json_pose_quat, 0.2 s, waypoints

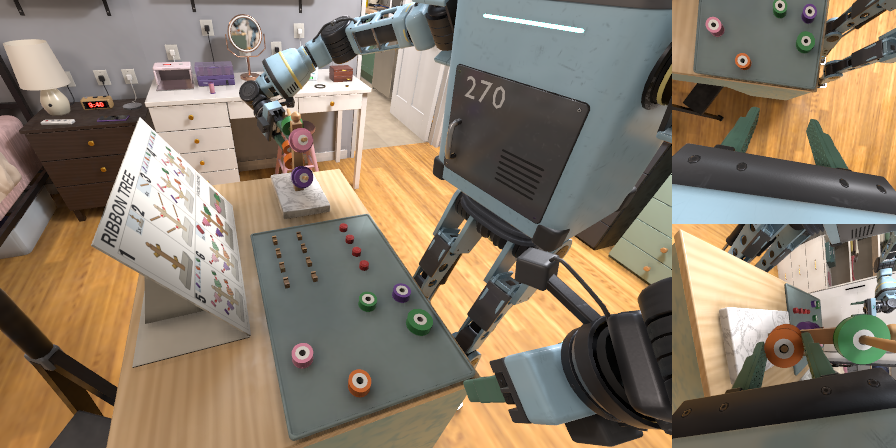R 331 -469 119, -19 88 -44, -3 44 90, 45. L 391 316 193, -9 -37 -93, -97 25 -1, 63. Base. Camera 637 368 530, -39 -68 -62, -88 47 4
{"right": {"position": [0.331, -0.469, 0.119], "rotation": [0.074, 0.064, -0.845, -0.526], "gripper": 0.045}, "left": {"position": [0.391, 0.316, 0.193], "rotation": [0.149, 0.601, -0.776, 0.120], "gripper": 0.063}, "base": [0.000, 0.000, 0.000]}

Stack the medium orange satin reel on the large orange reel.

{"right": {"position": [0.335, -0.448, 0.109], "gripper": 0.036}}
